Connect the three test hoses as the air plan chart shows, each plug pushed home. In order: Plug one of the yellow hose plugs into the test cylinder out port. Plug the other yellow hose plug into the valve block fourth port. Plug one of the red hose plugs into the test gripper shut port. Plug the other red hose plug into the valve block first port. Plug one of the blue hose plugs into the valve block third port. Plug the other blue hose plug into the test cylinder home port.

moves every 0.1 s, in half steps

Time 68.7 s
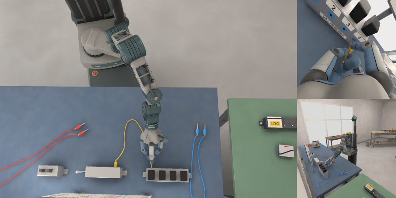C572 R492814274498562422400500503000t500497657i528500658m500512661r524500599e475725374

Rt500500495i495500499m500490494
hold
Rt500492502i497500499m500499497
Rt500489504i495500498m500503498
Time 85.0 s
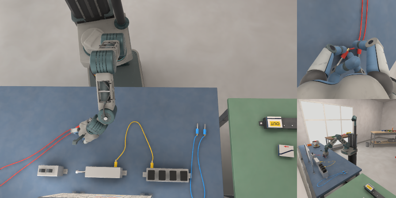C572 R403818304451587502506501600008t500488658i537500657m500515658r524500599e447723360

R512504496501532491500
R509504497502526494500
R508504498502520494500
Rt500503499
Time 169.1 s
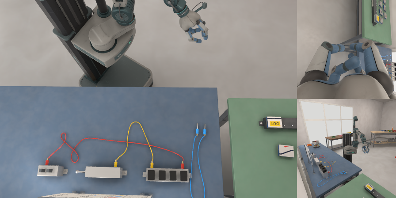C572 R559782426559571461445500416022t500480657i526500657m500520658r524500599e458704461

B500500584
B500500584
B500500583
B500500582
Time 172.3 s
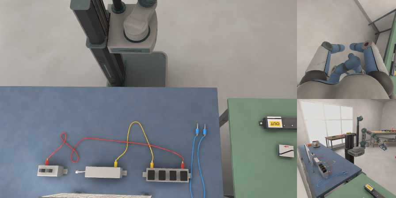C572 R595782508571571496495500400022t500480657i526500657m500520658r524500599e489704490

B562496430
B557496436
B552497440
R497498501 B545497448
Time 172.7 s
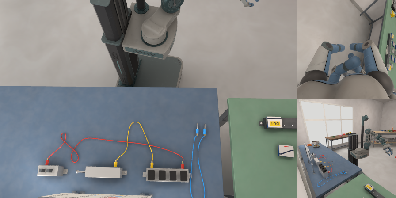C572 R633782471568571480472500404022t500480657i526500657m500520658r524500599e522704478

B537498458
B528498469
R496498502 B518499482
R498498503 B507499493
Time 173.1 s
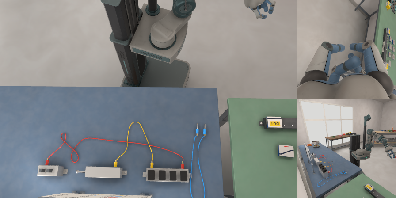C572 R644782455566571475464500407022t500480657i526500657m500520658r524500599e537704470

R497498505
hold
hold
hold
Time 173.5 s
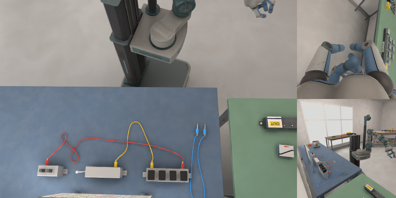C572 R644782456566571475464500407022t500480657i526500657m500520658r524500599e537704470

hold
hold
hold
hold
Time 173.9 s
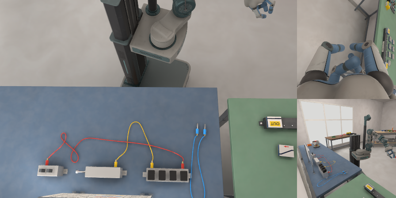C572 R644782455566571474464500407022t500480657i526500657m500520658r524500599e537704470

hold
R486504478502506501500 B500500500
R472508456502512501500
R459510436503516502500
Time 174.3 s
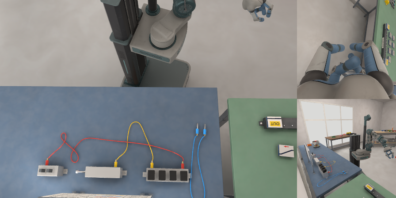C572 R641783451565571472460500408022t500480657i526500657m500520658r524500599e536704470

R451512426503520502500
R447514418503522502500e474502502
R447516418503522502500e483502515
R447516418505522503500e491500520
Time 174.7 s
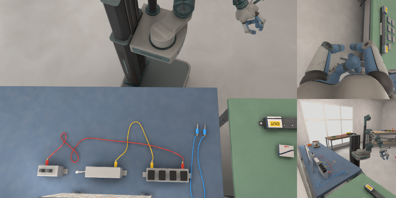C572 R629786431558573464445502416022t500480657i526500657m500520658r524500599e530704470

R447514421505522503500e498500521
R447514418502522504500e505498518
R447514418502522504500e512498511
R447514418505522503500e515498503
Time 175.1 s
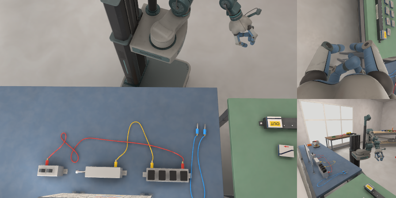C572 R617790414550575458433503426022t500480657i526500657m500520658r524500599e531704474

R448514416505522503500e518498495
R447514418503522502500e522500489
R447514418503522502500e522500481
R447514418503522502500
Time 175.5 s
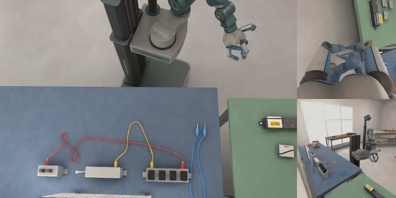C572 R606793396542578453422505438022t500480657i526500657m500520658r524500599e535704471

R446514420503522502500
R448514416502522504500
R450514417503522502500
R447514418503522502500
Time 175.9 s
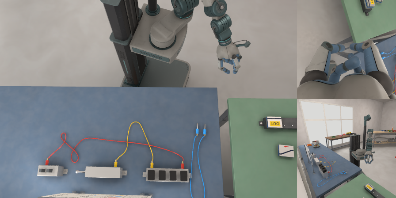C572 R596795381534579449414504449022t500480657i526500657m500520658r524500599e541704464

R447514418503522502500
R449516419505522503500
R449514419505520503500
R447514418503520502500
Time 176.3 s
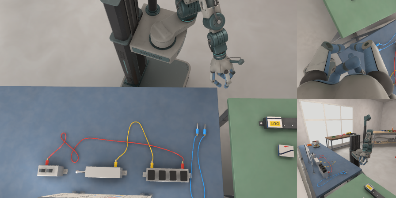C572 R585799363524582448407504464022t500480657i526500657m500520658r524500599e547705453

R447514418503522502500
R447514418503522502500
R450514417502522504500
R450514417502522504500
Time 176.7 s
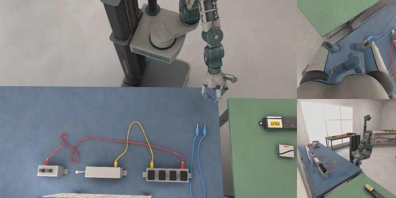C572 R572802343512584447402503481022t500480657i526500657m500520658r524500599e551707438

R449514419503522502500
R447514418503522502500
R447514418503520502500
R449514419503520502500
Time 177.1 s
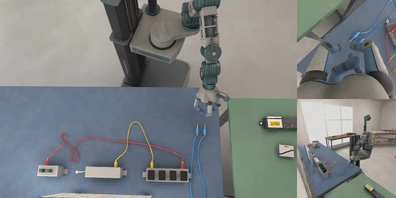C572 R562805328504586448400501495022t500480657i526500657m500520658r524500599e553710422

R450512420502520501500
R457510435502518501500
R469508453501512503500e498524460
R485504475501506503500e501516481
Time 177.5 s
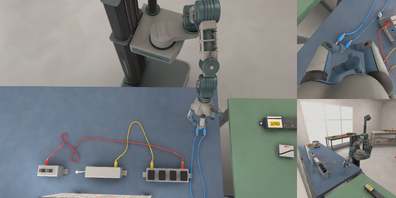C572 R552808313496587450400500508022t500480657i526500657m500520658r524500599e552715409

hold
R500500500
hold
hold
R500500500
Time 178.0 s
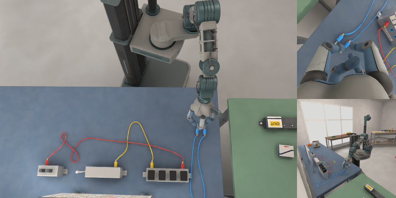C572 R552808313495587450400500508022t500480657i526500657m500520658r524500599e553715408

R499502497498500499500
R497516483493502500500
R494530469488502499500
R495536465487502501500
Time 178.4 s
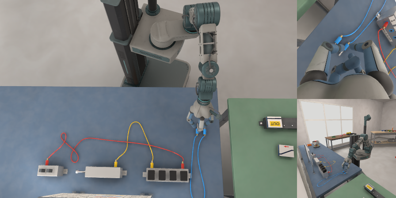C572 R552811310495584447400500509022t500480657i526500657m500520658r524500599e553717405

R494534469487502501500
R496528481
R497522491496500499500
R498520496
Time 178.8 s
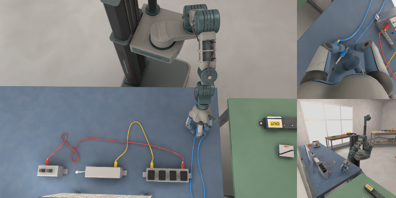C572 R551817305495581442400500510022t500480657i526500657m500520658r524500599e553721400

R500518500
R501512498
hold
R502506501t500501500
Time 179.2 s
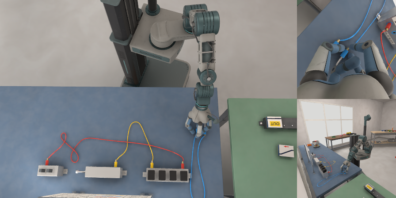C572 R550819305495581441400501510021t500480657i526500657m500520657r524500599e553721399

hold
Rm500501501
R502506501502500501500
hold
hold
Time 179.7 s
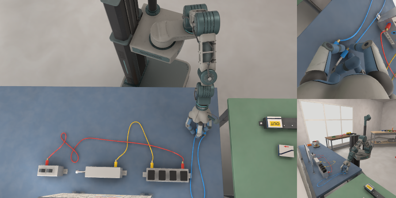C572 R551819305494580441401500510021t500481657i526500657m500520658r524500599e553722399

Rt500507501i505500500m500495501
Rm500493499
Rt500507501i506500500
Rt500507500i506500500
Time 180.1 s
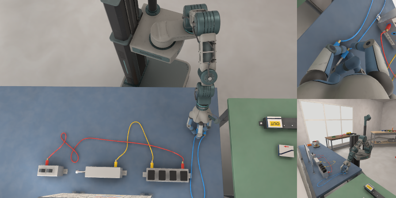C572 R551818305495580441400500510009t500487659i532500658m500515658r524500599e553721399

Rt500509499i506500500m500497499
Rt500509497m500496499
Rt500506495m500495499
Rt500496499m500494498
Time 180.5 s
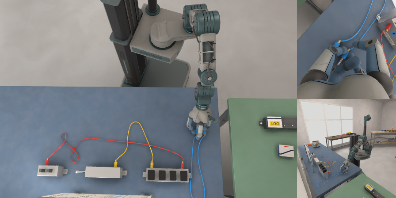C572 R551818305495580441400500510007t500491659i537500658m500517659r524500599e553721400

Rt500493500
Rt500493499
Rm500496499
Rt500499499m500496499
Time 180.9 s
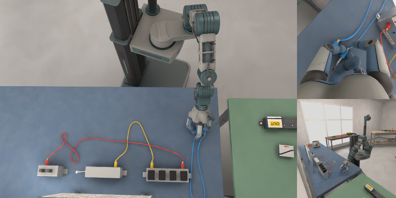C572 R550819304494580441401500510011t500483657i537500658m500513657r524500599e553722399

Rt500505500
R502506501501498498500t500503500
R495506504503490499500
R488506504503482502500t500503500
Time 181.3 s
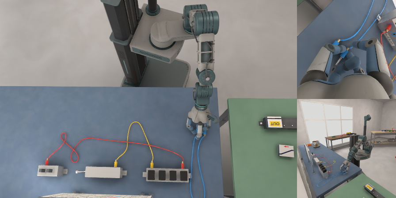C572 R550819305497581441400500505009t500484658i537500658m500512658r524500599e552721399

R481506506503474502500t500503500m500497499
R476506508503468502500t500503500m500496499
R473506508503464502500t500501500m500494498
R473506508503464502500
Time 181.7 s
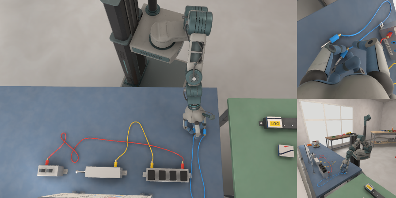C572 R546818306509581442402498482008t500485659i537500658m500512658r524500599e546720399

R474508506505464503500t500502499m500494498
R474508506504464505500
R474508506502464504500
R474508509503464502500t500502499m500494498
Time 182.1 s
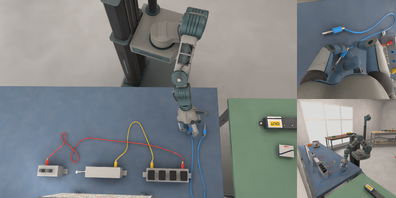C572 R542818307522582447410496457008t500484659i537500658m500511658r524500599e538720396

R476508508505464503500
R474508506505464503500
R474508506505464503500m500494498
R474508506504466505500
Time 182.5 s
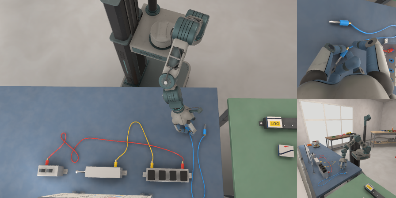C572 R537818308533583456424496436008t500484659i537500658m500511659r524500599e531722392

R474508506502466504500t500502500m500493498
R474508506503464502500e466520475
R474508506505464503500e469524474
R475508505504464505500t500502499
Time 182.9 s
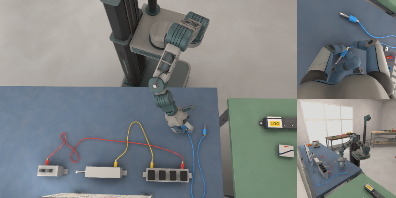C572 R533818309541585466442495418008t500484659i537500658m500510660r524500599e525726387

R477508506504464505500
R475508505502464504500m500493497
R475508505502464504500t500501500
R475508505503464502500
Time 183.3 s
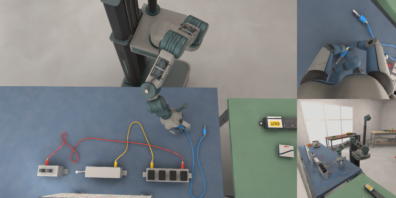C572 R529818310546586477462495407008t500484659i537500658m500510660r524500599e519729381

R478508504505464503500m501493496
R477508506504464505500m501492496
R477508506502464504500
R475508505502466504500
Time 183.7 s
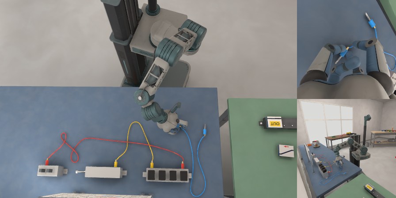C572 R524818312548587492491497400007t500484659i537500658m500510659r524500599e514733373

R475508505502466504500m501492496
R477508506502464504500m501492496
R477508506502464504500m501492496
R475506505502464504500m501492496
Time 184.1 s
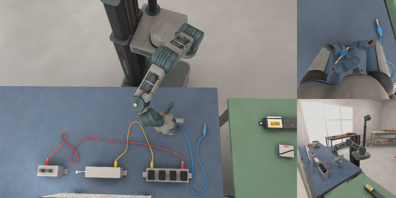C572 R520818313547588504513498401007t500484659i537500658m500510659r524500599e509735367

R475506505502464504500m501492496
R478506504503466502500t500501500m501492496
R483506503503472502500m501492496
R486506503501478503500m501492496
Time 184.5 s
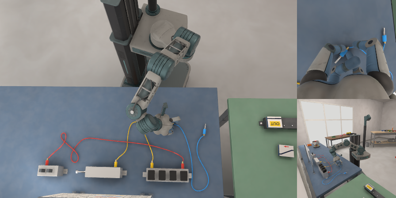C572 R516818314543589517538500407007t500483659i537500658m500509659r524500599e505737360

R491506503501486503500t500501500m501492496
Rm501492496
Rm501492496
Rm501492496
Rt500497500i502500500m500502500
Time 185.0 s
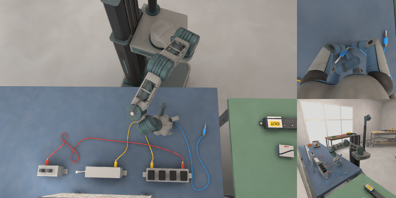C572 R515818314541589519541500409007t500483660i537500658m500509659r524500599e504738359

hold
Rm500502500
Rt500497500m500502500
hold
Rt500497500
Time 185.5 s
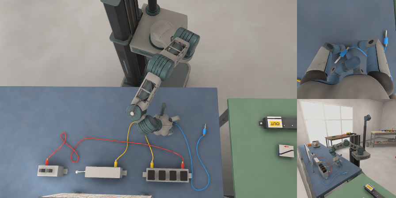C572 R515818314541589519542500409010t500481658i539500658m500511658r524500599e505738359

Rt500497500m500502500
Rt500496501
Rt500494502
hold
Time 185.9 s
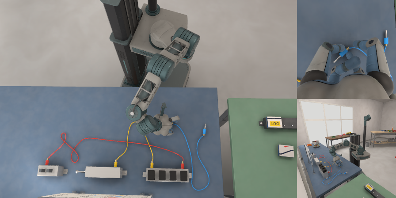C572 R515819314541589519541500409012t500480658i539500658m500511658r524500599e505738359

Rt500496502m500504501
Rt500495502
Rt500494503m500504502
Rt500493503m500505502
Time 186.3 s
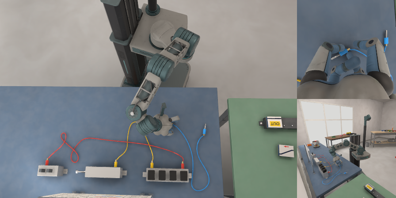C572 R515818314541589519541500409015t500479658i539500658m500513658r524500599e505738359

Rt500492503
Rm500505502
hold
hold
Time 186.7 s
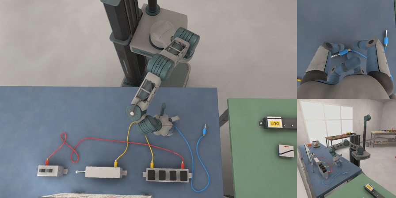C572 R515818314541589519541500409019t500477659i539500658m500515659r524500599e504738359

hold
hold
hold
hold
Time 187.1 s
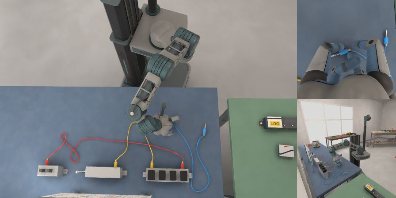C572 R515818314541589519541500409019t500477659i539500658m500515659r524500599e504738359

Rt500503498i497500500m500502500
Ri498500501
hold
Rt500502499i498500501m500503501
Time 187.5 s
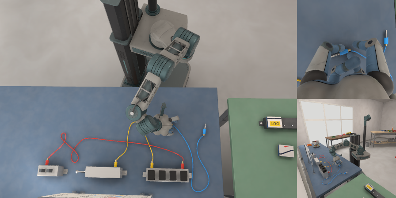C572 R515819314541589519541500409017t500480658i537500658m500515658r524500599e505738359

R500504500t500501500m500504502
Ri497500500m500505502
Ri497500500
Ri497500500
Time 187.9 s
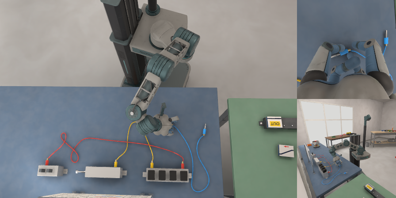C572 R515819314541589519542500409016t500480658i535500659m500515658r524500599e504738359

Ri497500500
Ri496500500
Ri496500499
Ri496500499
R498500499i496500499m500506503
R491480496m500507504
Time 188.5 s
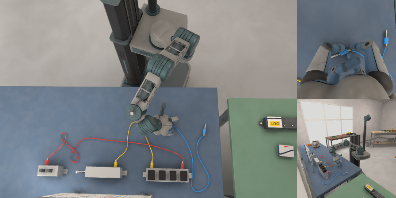C572 R515818314541589519541500409017t500480658i528500658m500516658r524500599e504738359

R480454491500502500500m500508503
R470434487500506500500t500499500m500502500
R469428489501512498500m500501499e453440497
R482450495499524497500e474450514
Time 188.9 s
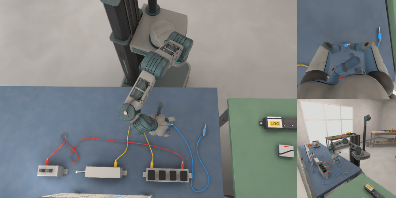C572 R510806312542589517537500407023t500480658i526500658m500522661r524500599e498729358

R494476501501534496500m500500499e495468528
R506492502501538496500m500499499
R506500502498538496500m500499498
R507502504498538496500m500499498
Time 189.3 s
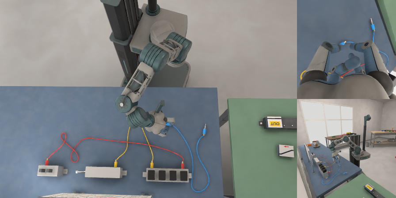C572 R510803311547588505512499401023t500480658i526500658m500521659r524500599e499723364

R508500506499538497500m500499498
R505502503499540497500m500499499
R505502503499538497500
R508500506499538497500
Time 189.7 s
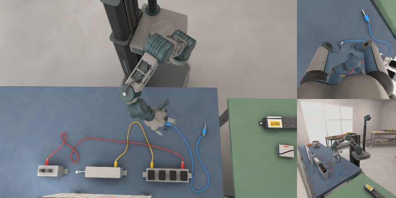C572 R511804312549587492486499401022t500480658i526500658m500520657r524500599e504719372

R508500503499538497500
R508502503499538497500
R509502504499538497500
R508502506499540497500
